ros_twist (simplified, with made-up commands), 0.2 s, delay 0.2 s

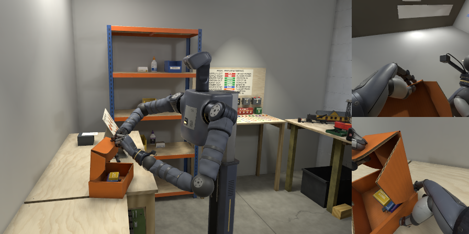R 517 -161 58, -2 67 -74, 100 2 0, 80, tips 15 -1 125, 24 94 125, 7 94 125, -10 40 66, -22 39 59. L 502 -99 210, 67 -73 -13, -13 6 -99, 4, tips 15 -39 124, 26 -56 127, 6 -59 126, -10 -43 56, -22 -42 51. Base. Camera 768 1199 607, -42 -89 -20, -91 42 1

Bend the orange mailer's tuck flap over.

right_twist: {linear: {x: 0.000, y: 0.000, z: 0.000}, angular: {x: 0.00, y: 0.00, z: 0.00}}
right_gripper: {position: 0.079}
right_thumb: {thumb_x: 0.000, thumb_y: 0.000, thumb_z: 0.000}
right_index: {index_x: 0.000, index_y: 0.000, index_z: 0.000}
right_middle: {middle_x: 0.000, middle_y: 0.000, middle_z: 0.000}
right_ring: {ring_x: 0.000, ring_y: 0.000, ring_z: 0.000}
right_little: {little_x: 0.000, little_y: 0.000, little_z: 0.000}
left_twist: {linear: {x: -0.006, y: 0.002, z: 0.047}, angular: {x: 0.19, y: 0.39, z: -0.02}}
left_gripper: {position: 0.036}
left_thumb: {thumb_x: 0.000, thumb_y: 0.086, thumb_z: 0.001}
left_index: {index_x: -0.002, index_y: -0.089, index_z: -0.009}
left_middle: {middle_x: 0.001, middle_y: -0.099, middle_z: -0.001}
left_ring: {ring_x: 0.002, ring_y: 0.007, ring_z: 0.031}
left_little: {little_x: -0.002, little_y: 0.005, little_z: 0.016}
cmd_vel: {linear: {x: 0.000, y: 0.000}, angular: {z: 0.00}}
